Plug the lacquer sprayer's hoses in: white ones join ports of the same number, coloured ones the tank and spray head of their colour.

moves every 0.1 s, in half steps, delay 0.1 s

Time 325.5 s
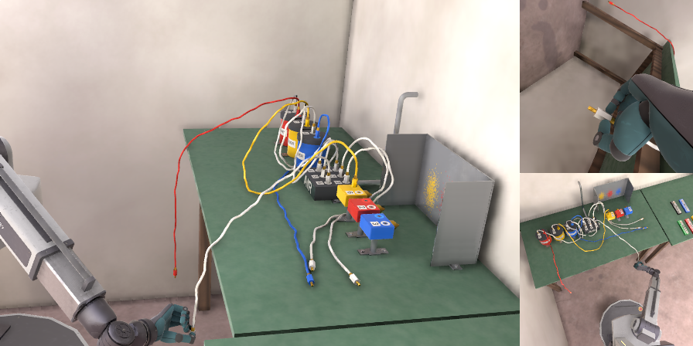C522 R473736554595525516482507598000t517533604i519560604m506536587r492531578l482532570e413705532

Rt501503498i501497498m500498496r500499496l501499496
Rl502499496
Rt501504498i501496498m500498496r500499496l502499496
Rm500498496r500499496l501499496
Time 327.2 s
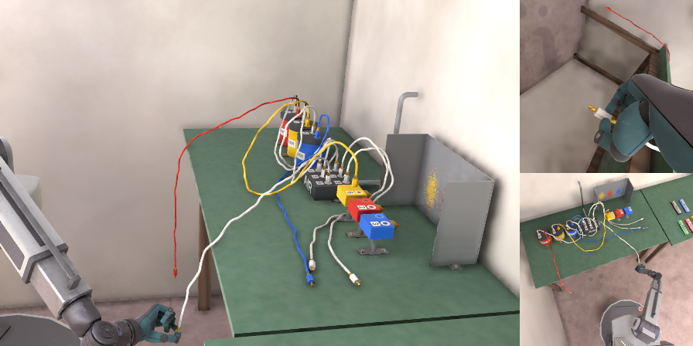C522 R464735553595525516482507598000t518536604i519560604m507532573r492529567l483531559e405704531

R500482500e499482502
R500474500e499474502
R502466501e499466502
R502458501e499458502
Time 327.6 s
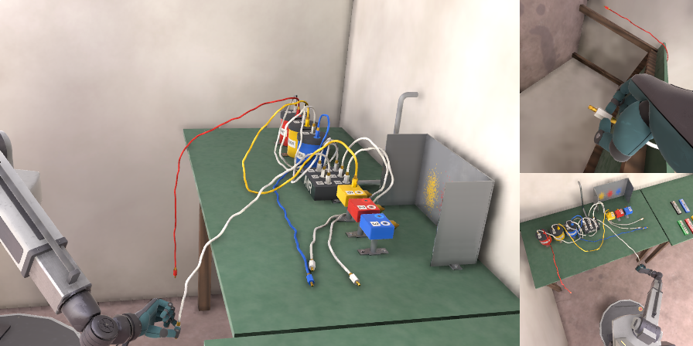C522 R464729553596525516482507598000t518536604i519560604m507532573r492529567l483531559e405698531

R500450500e499450502
R501442498e497444501
R501446498e499446502
R503450499e499452502
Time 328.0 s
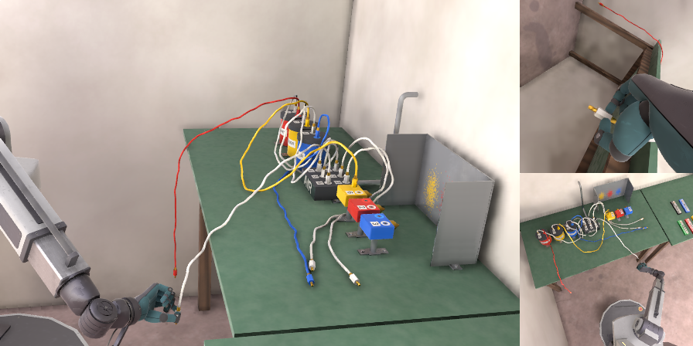C522 R464718553595525516482507598000t518536604i519560604m507532573r492529567l483531559e405686531

R502454501e499454502
R500456500e499456502
R501458498e499458502
R503454499e500454500
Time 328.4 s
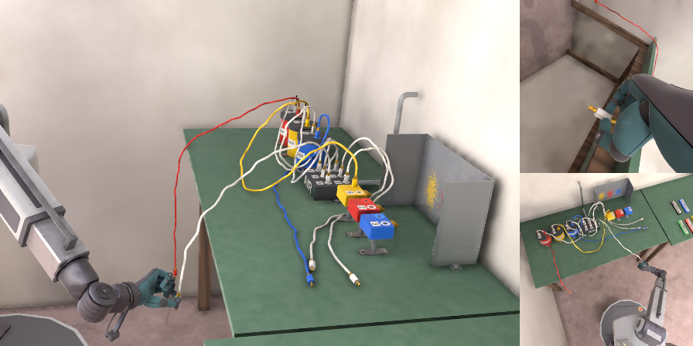C522 R464708553595525516482507598000t518536604i519560604m507532573r492529567l483531559e405677531

R502452501e499452502
R500454500e499454502
R501456498e499456502
R503458499e500458500
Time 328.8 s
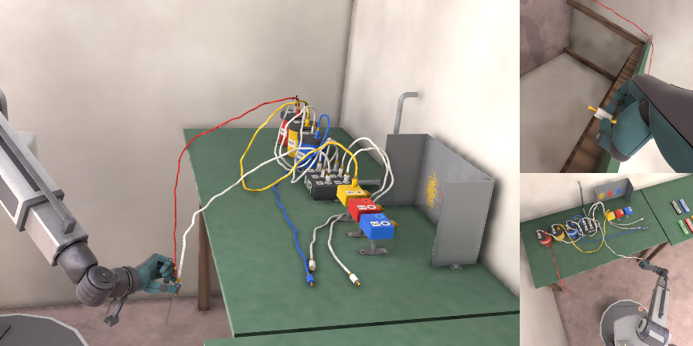C522 R464697553595525516482507598000t517536604i519560604m507532573r492529567l483531559e405666531

R502456501e499456502
R500454500e499454502
R501454498e497454501
R501456498e500456500
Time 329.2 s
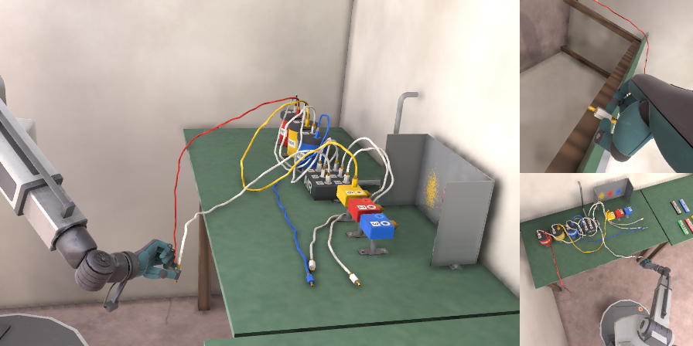C522 R464687553595525516482507598000t517536604i519560604m507532573r492529567l483531559e405656531

R502456501e499456502
R502456501e499456502
R503458499e500458500
R501464498e500462500
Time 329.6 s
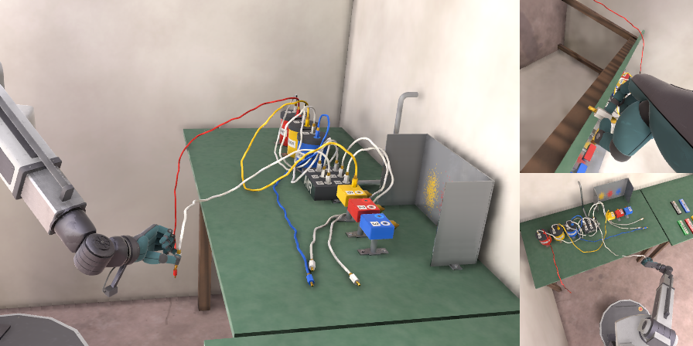C522 R464678553595525516482507598000t517536604i519560604m507532573r492529567l483531559e405647531

R500474500e500472500
R500482500e499482502
hold
hold
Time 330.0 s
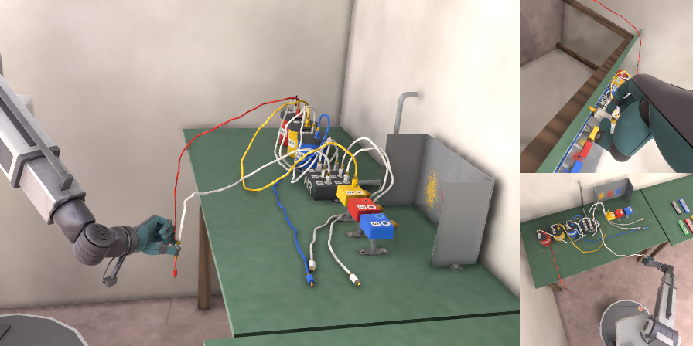C522 R464674553595525516482508598000t517536604i519560604m507532573r492529567l483531559e405643531

Rt501502498r500501498
R503498499
hold
hold
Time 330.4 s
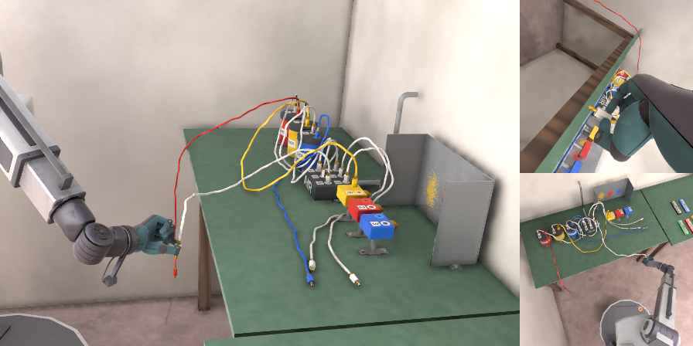C522 R464674553595525516482507598000t518536604i519560604m507532573r492529566l483531559e405643531

hold
R500466500500502496500
R502430501501502494500t501506496i501493496m500501500
R506402505503500490500t502510494i502489494
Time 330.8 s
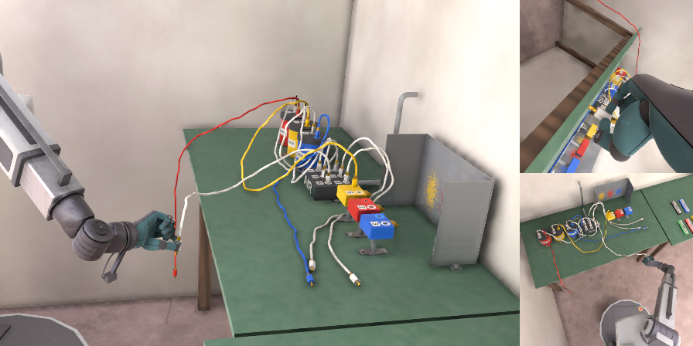C522 R464664553596522515483508598000t518536604i519559604m507533573r492529566l483531559e404637532

R516392513504498488500t501511494i502488493m500500498r500500497l501500500
R537400532506492487500i502488493l501500499
R562416551510486489500t501512493m500500497
R577426561512482490500
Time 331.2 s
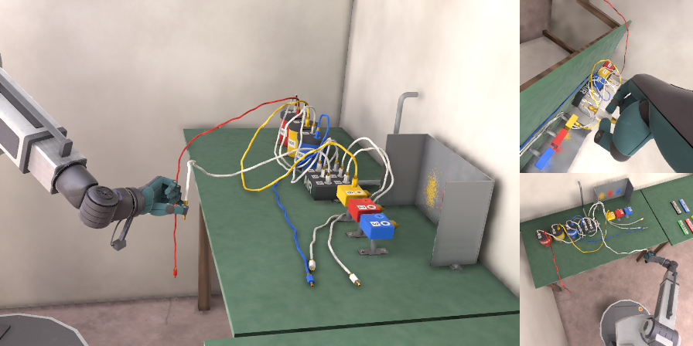C522 R471645560597515521478505597000t518536604i519558604m507533571r492529565l483531557e411623535

R579432565512480490500i502489494
R573440559509482491500
R567446554508484493500
R554456543505486494500
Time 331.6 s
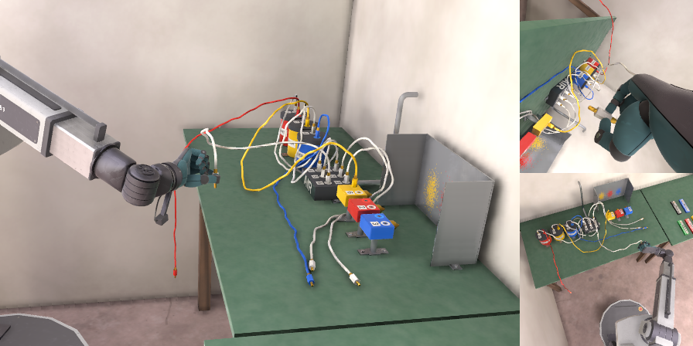C522 R487631573594508534465500594000t518536604i519558604m507533570r492529564l483531557e429616541

R541468534503490495500
R522482518
hold
hold
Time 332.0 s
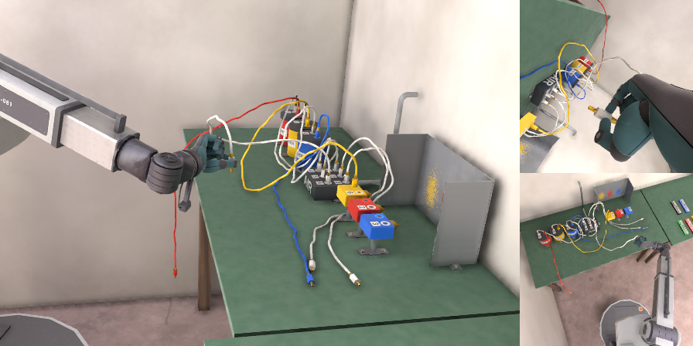C522 R492627578592505539461500592000t518536604i519558604m507533570r492529564l483531557e435613543

hold
hold
hold
hold
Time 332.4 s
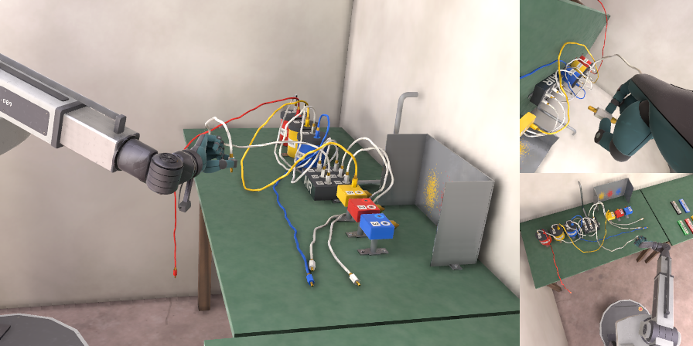C522 R492627578592505539461500592000t518536604i519558604m507533570r492529564l483531557e435614543

B501500500
B506501500
B515502500
B526503500
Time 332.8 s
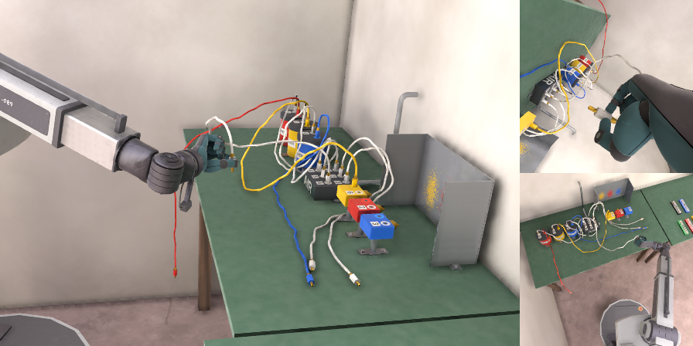C522 R496626578592505539461500592000t518536604i519558604m507533570r492529564l483531557e438614543

B537504500
B545505501
B552506501
B557507500
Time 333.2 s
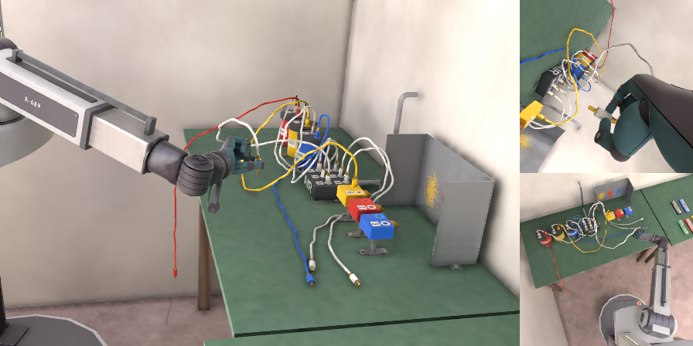C522 R514627578592505539461500592000t518536604i519558604m507533570r492529564l483531557e457614543

B561507500
B562507501
B562508501
R500498500 B561508500
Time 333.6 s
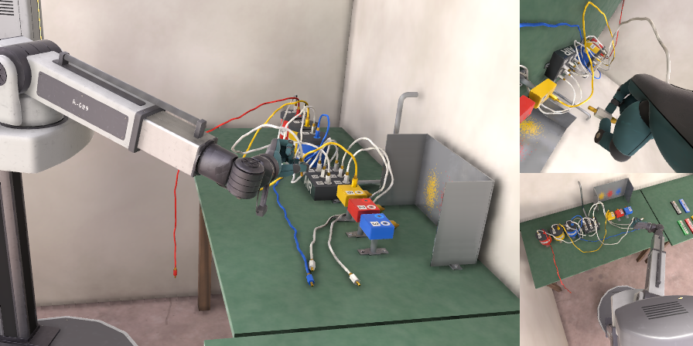C522 R544627578592505539461500592000t518536604i519558604m507533570r492529564l483531557e484614543

B556507500
B550506500
B544505500
B535504500
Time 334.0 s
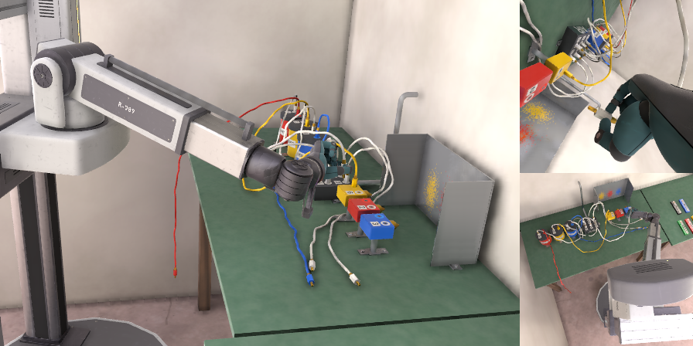C522 R564627578592505539461500592000t518536604i519558604m507533570r492529564l483531557e507614543

B526503500
Rt503512491i502489494 B516502500
hold
hold
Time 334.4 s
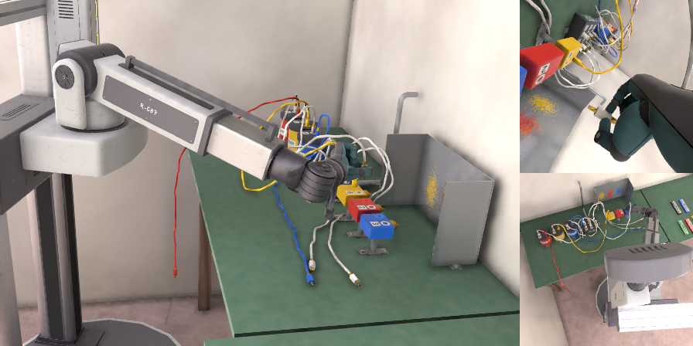C522 R572627577592505539461500592000t519536604i519558604m507533570r492529564l483531557e514614543

B500500500
hold
hold
hold
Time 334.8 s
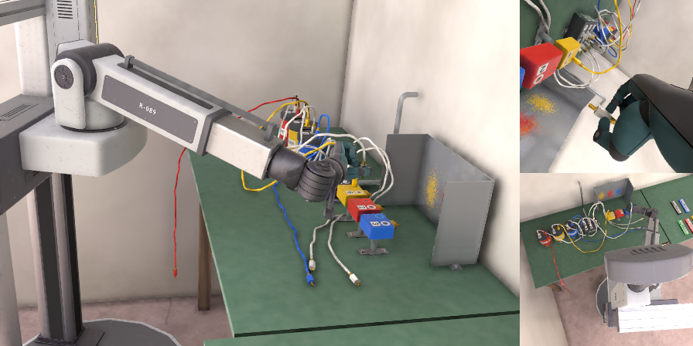C522 R571627577592505539461500592000t519536604i519558604m507533570r492529564l483531557e514614543

hold
hold
R501500530
R500502563t501515490i503487492
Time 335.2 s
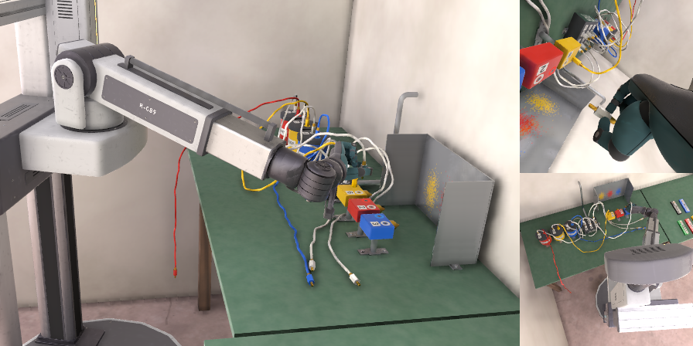C522 R571627580592505539461500592000t519536604i519558604m507533570r492529564l483531557e514614545

R498502584497500501500i503486491
R498504593t500516489
R500512594499500502500
R503524582498502504500
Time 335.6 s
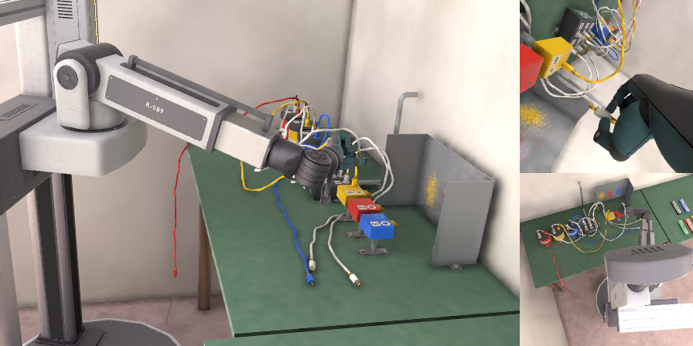C522 R571629602592507538462501592000t518536604i519558604m507533570r492529564l483531557e513614561

R513540558499504506500
R524550532501502507500
R526550515
R521540506
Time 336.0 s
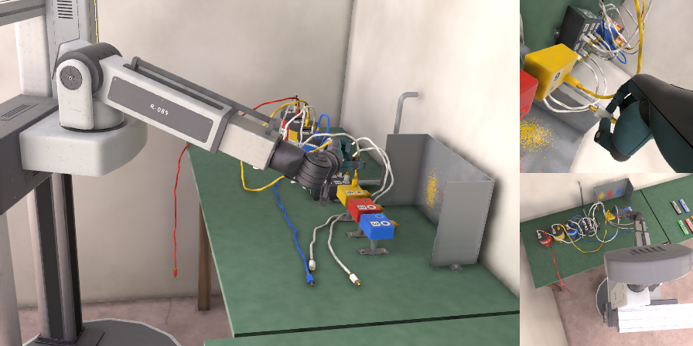C522 R575638608592510537463500593000t518537604i519558604m507533570r492529564l483531557e516621569

R513522502499500502500
hold
hold
hold
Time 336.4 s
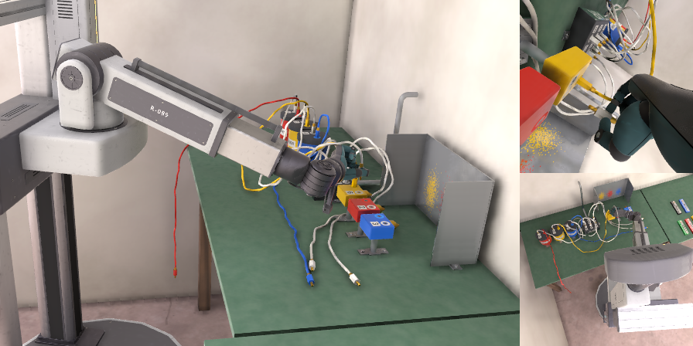C522 R576641609592510537463500593000t518537604i519558604m507533570r492529564l483531557e518623569

hold
hold
hold
hold
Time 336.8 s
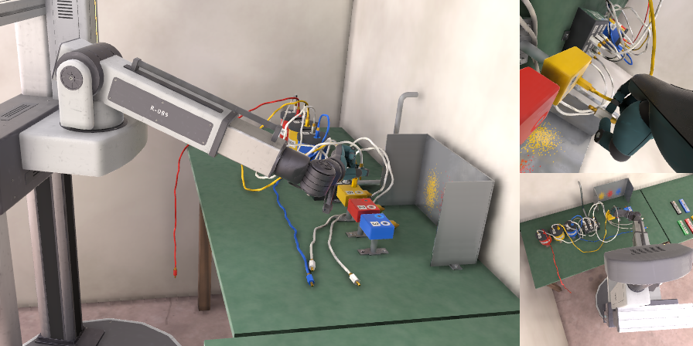C522 R576640609592510537463500593000t518537604i519558604m507533570r492529564l483531557e518623569

hold
hold
hold
hold
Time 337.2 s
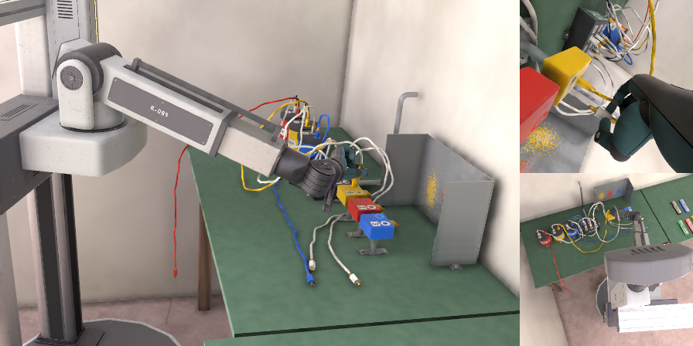C522 R576640609592510537463500593000t518537604i519558604m507533570r492529564l483531557e518623569

hold
hold
hold
hold
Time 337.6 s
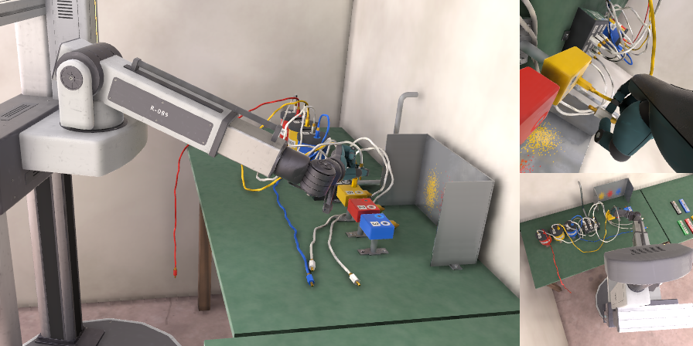C522 R576640609592510537463500593000t518537604i519558604m507533570r492529564l483531557e518623569

hold
hold
hold
hold
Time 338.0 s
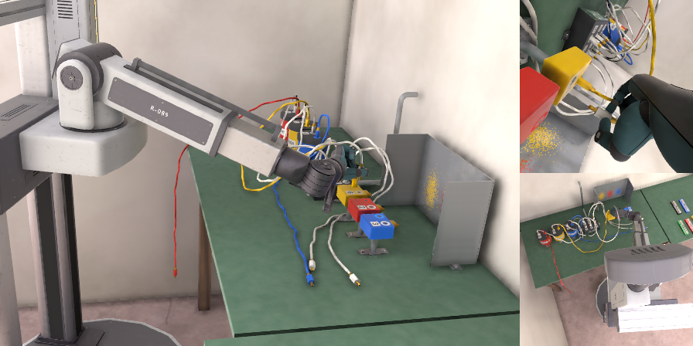C522 R576640609592510537463500593000t518537604i519558604m507533570r492529564l483531557e518623569

hold
hold
hold
R501514498
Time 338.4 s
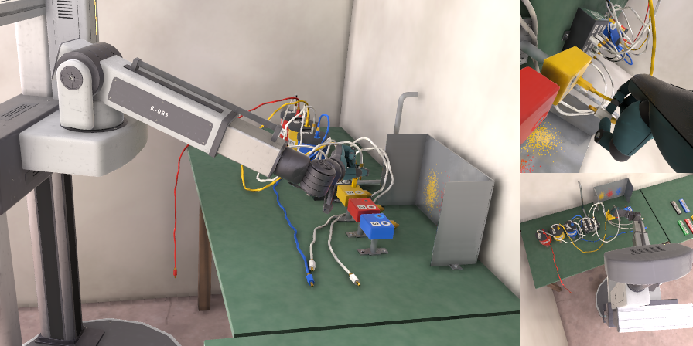C522 R576640609592510537463500593000t518537604i519558604m507533570r492529564l483531557e518623569

R502528501
R502530501
R503526499
R503520499
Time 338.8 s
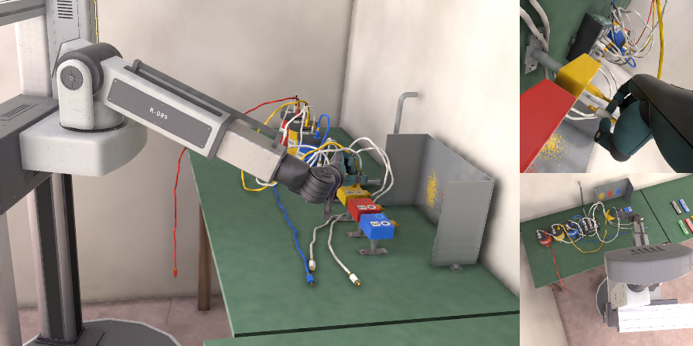C522 R576646609592510537463500593000t518537604i519558604m507533570r492529564l483531557e518628570

R503516499
R501514498
R501510498
R501508498
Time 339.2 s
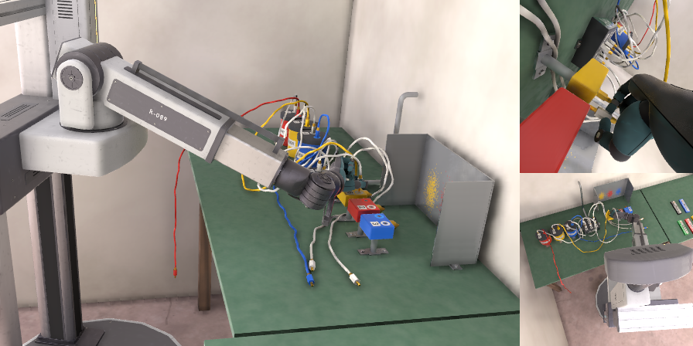C522 R577649609592510537463500593000t518537604i519558604m507533570r492529564l483531557e519631569

R503508499t502516488i503486493
R503508499
R503506499
hold
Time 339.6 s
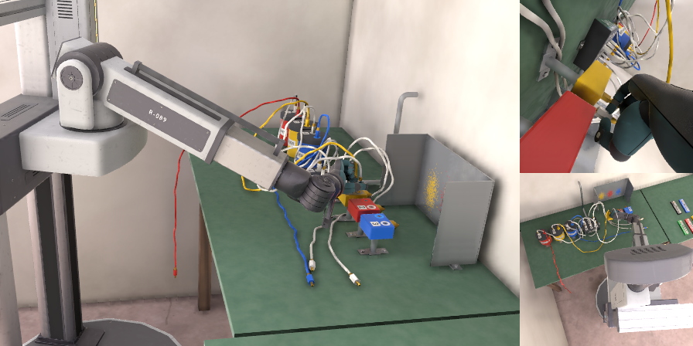C522 R577651609592510537463500593000t518537604i519559605m507533570r492529564l483531557e519632569

hold
hold
hold
hold
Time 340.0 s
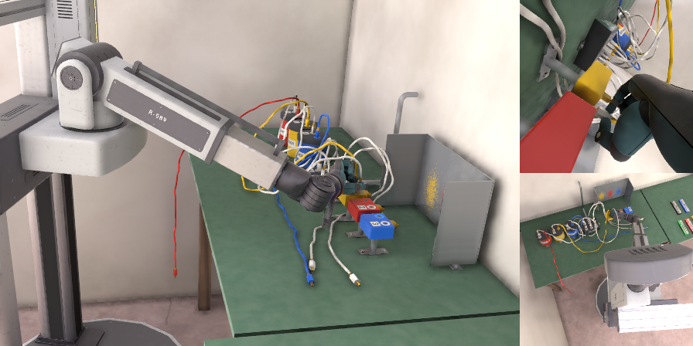C522 R577651609592510537463500593000t518537604i519559605m507533570r492529564l483531557e519632570

hold
hold
hold
R504506497t503519485i504482488
R504508496t504527476i506475478m500500501
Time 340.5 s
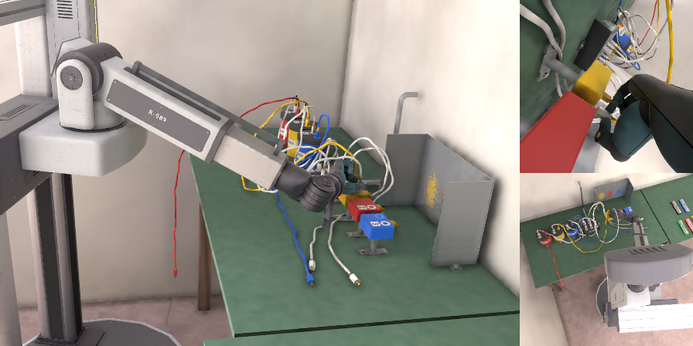C522 R577651609592510537463500593000t518537604i519559605m507533570r492529564l483531557e519632569

R505512494t505529472i508473474
R508516493t506530471i508472473m500499500
R508520493t506530471m500500499
R505520494t505529472
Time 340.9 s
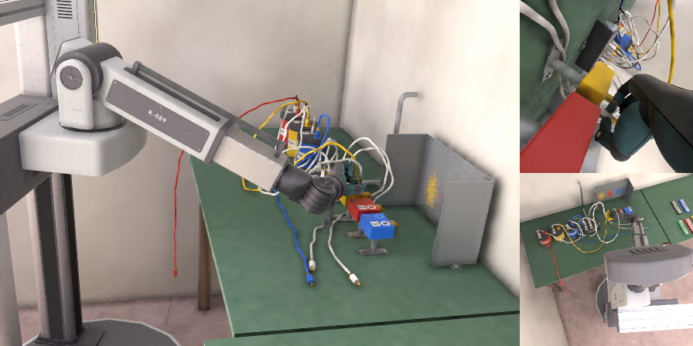C522 R578652608592510537463500593000t517539602i519559604m507532571r492529564l483531557e520633569

R504522496t506528474i508470472
R504524497
Rt508526479i509469469
hold
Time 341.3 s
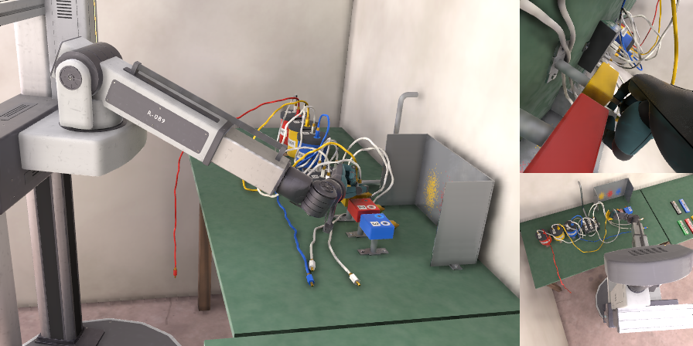C522 R578654608592511537463499593000t514542601i518562605m507533570r492529564l483531557e521635569

hold
hold
hold
hold
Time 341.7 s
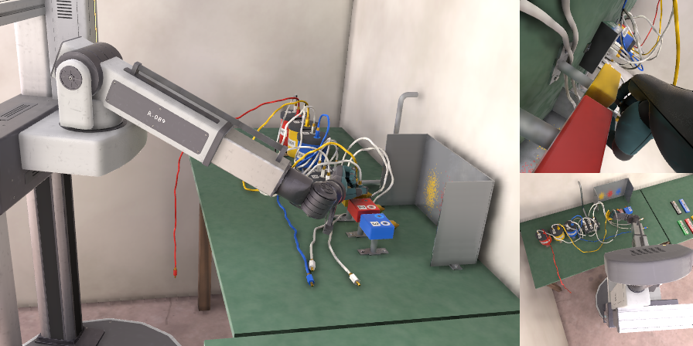C522 R578654608592511537463499593000t514542601i518562605m507533570r492529564l483531557e521635569

hold
hold
hold
hold
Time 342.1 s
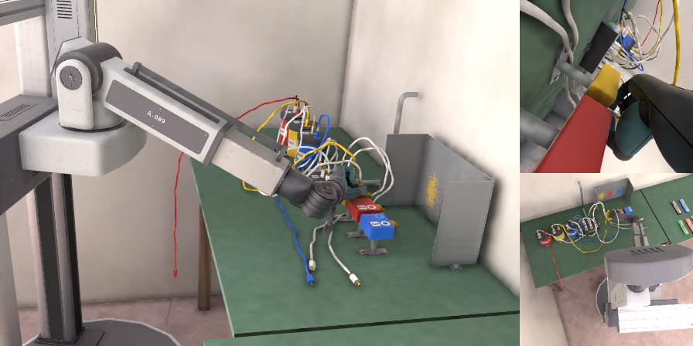C522 R578654608592511537463499593000t514542601i518562605m507533570r492529564l483531557e521635569

hold
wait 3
R502506496t508522482i508470473r499500498l500500499
R501498498t507519487i507472478m500499499r500499497l500500498
R501490498t506515490i506475482m500499498l500500498
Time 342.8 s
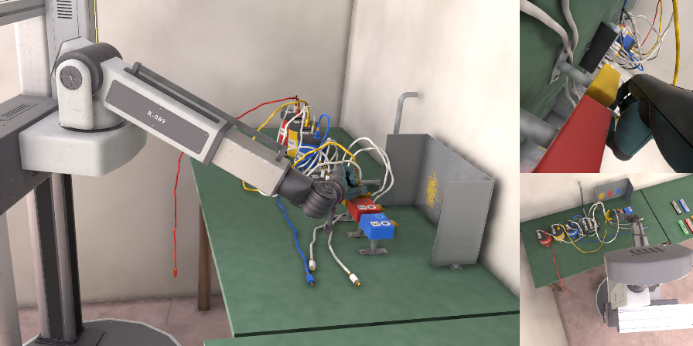C522 R578654608592511537463500593000t515541601i518562605m507533570r492529563l483531556e520635569

R500482500t504511493i504479486r500499497l501500498
R497474501t502508496i503483490m500499498
R497472501t500504498i502489494
R497480501t499503499i501491495m500500501r499500500l501500501
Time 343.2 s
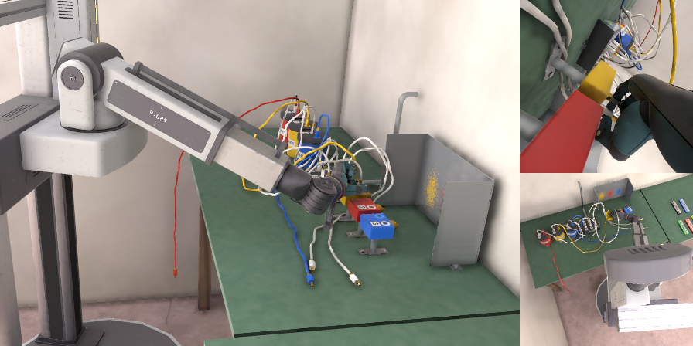C522 R578650609592510537463500593000t517538602i520560605m507531567r493528561l483531554e519631569

Rt500503499i500492496r499501501
Ri500493497m500501502l501500503
Rt500503499m500501503r500501501l501500503
Ri501494497m500501504r500501501l501500504
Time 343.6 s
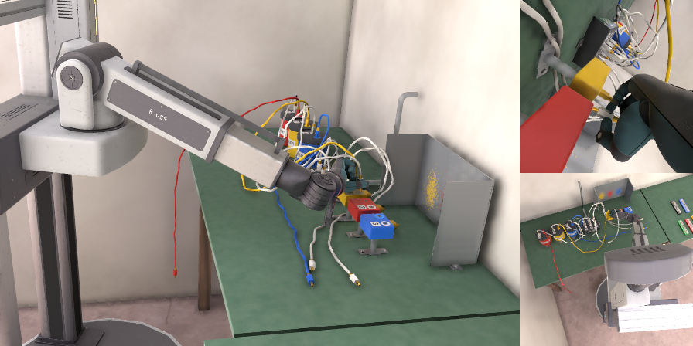C522 R577649609592510537463500593000t516537603i519560605m507532569r492529563l483531556e519631569

R501500498t502502499i501493496m500501504r500501502l501500504
Rt502502499i501494496m500501504r499501502l501500504
Rm500501503r499500502l501500504
Rm500500503r499500502
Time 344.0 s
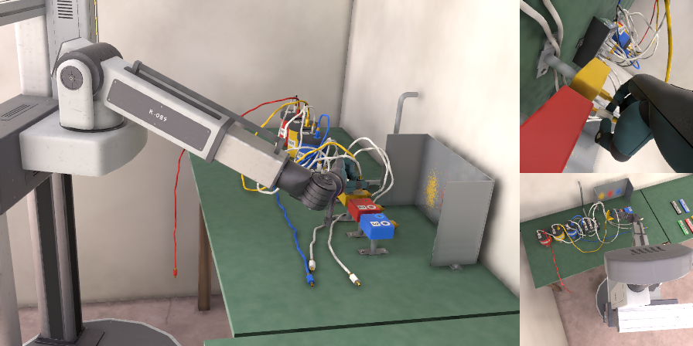C522 R577649609592510537463500593000t517536604i519559605m507533574r492530567l483531560e519630569

Rt501509495i502489493m500500503r500500502l500501504
Rt502517490i504482487m500500502r499500500l500501502
R501502498t504523484i506477481m500500499r500500497l501500500
R501506498m500500496r500499496l501500497
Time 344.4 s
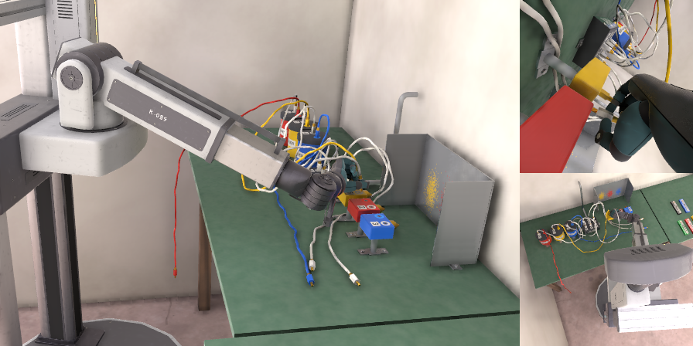C522 R577649609592510537463500593000t517536603i519558604m507533576r492530569l482531561e519631569

R503510499m500499496l501500497
R504510497i505479482m500500496r500500496
R504512497m500500497l501500498
R506514496
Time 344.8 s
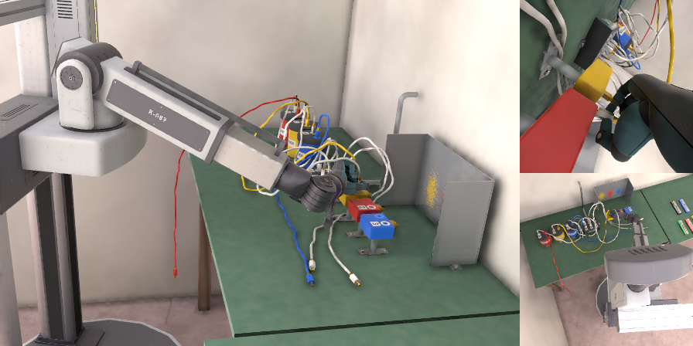C522 R577651609592510537463500593000t516537603i519558604m507533571r492529565l483531557e520632569

R506514496
R506514496
hold
hold
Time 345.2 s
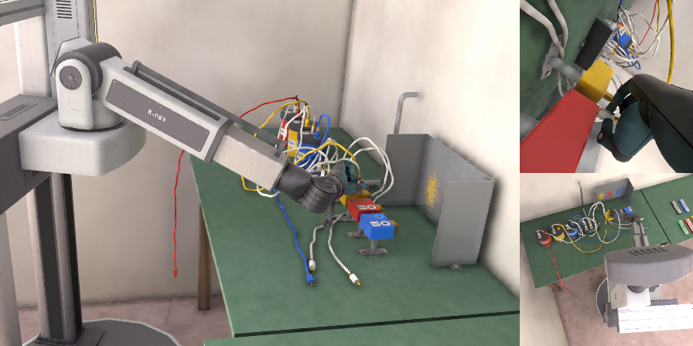C522 R578651609592511537463500593000t515538603i519558604m507533571r492529565l483531557e520632569

hold
R505504498
R504494497
R501478498
R496462500
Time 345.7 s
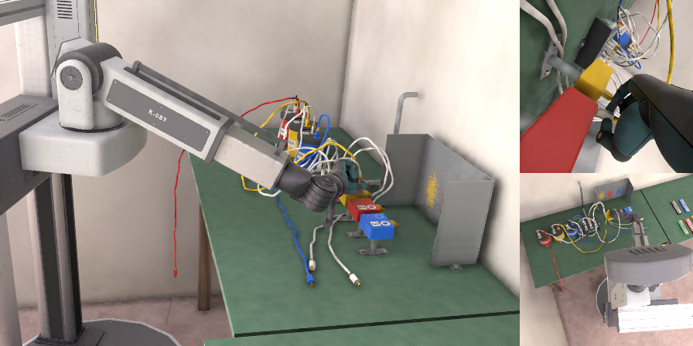C522 R578649608592511537463500593000t516537603i519558604m507533571r492529565l483531557e520630569

R490454502
R492456503
R496472503
hold
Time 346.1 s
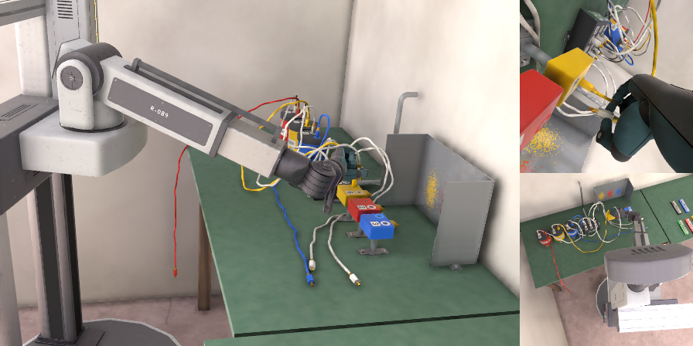C522 R576640609592511537463500593000t516537603i519558604m507533571r492529565l483531557e518623570

R501500498
hold
hold
hold
